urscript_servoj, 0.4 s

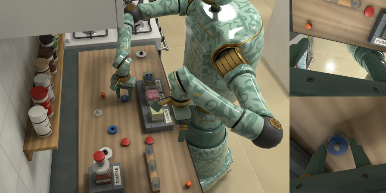R joints 92 6 -105 84 -119 88 -14, 454 24 34, 1 1 -100, 92 -39 0, 46. L joints 144 92 -115 131 157 -139 95, 301 397 240, -1 0 -100, 0 -100 0, 110. Torso joints 350. Base. Camera 517 1010 1037, -11 -69 -71, -99 16 0
servoj([1.6102, 0.0996, -1.8263, 1.4643, -2.0708, 1.5391, -0.2405]) # right
rq_move(147) # right
servoj([2.5164, 1.6046, -2.0101, 2.2816, 2.7481, -2.4232, 1.6510]) # left
rq_move(0) # left
set_torso([0.350])
set_base([0.000, 0.000, 0.0000])

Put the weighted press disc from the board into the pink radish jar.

servoj([1.6217, 0.1006, -1.8216, 1.4688, -2.0635, 1.5489, -0.2438]) # right
set_base([0.000, 0.000, 0.0002])
